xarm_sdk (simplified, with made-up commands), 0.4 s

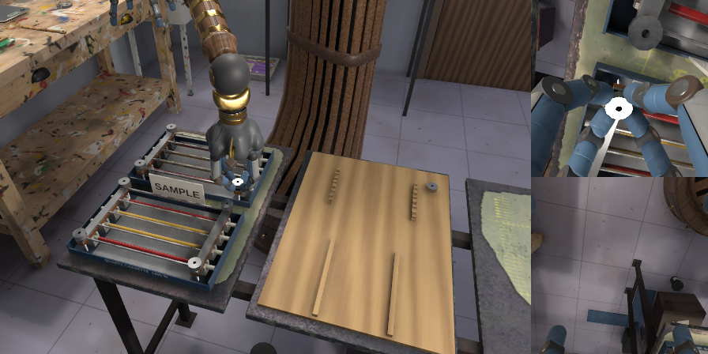R 462 -354 236, 0 0 -100, 0 100 0, 195, tips 0 -110 179, 109 0 179, 0 109 179, -109 0 179. L 628 399 71, 0 0 -100, 100 10 0, 20, tips 0 20 179, 20 -1 178, 0 -20 179, -20 0 178. Camera 1049 1027 730, -48 -59 -65, -77 63 -1
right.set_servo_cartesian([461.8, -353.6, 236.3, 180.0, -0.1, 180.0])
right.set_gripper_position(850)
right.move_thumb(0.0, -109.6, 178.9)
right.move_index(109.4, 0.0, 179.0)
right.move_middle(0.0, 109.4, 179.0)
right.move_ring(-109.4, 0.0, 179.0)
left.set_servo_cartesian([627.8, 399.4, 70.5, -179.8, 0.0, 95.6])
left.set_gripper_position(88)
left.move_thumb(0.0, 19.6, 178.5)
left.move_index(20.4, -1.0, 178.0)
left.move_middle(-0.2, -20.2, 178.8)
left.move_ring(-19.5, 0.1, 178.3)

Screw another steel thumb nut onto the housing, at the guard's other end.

right.set_servo_cartesian([462.1, -353.2, 236.4, 180.0, -0.1, 180.0])
left.set_servo_cartesian([628.0, 399.1, 69.1, -180.0, 0.0, 49.0])
left.set_gripper_position(24)
left.move_thumb(0.0, 6.7, 171.6)
left.move_index(3.4, -1.7, 168.1)
left.move_middle(-0.2, -3.0, 169.7)
left.move_ring(-2.3, 1.3, 168.3)
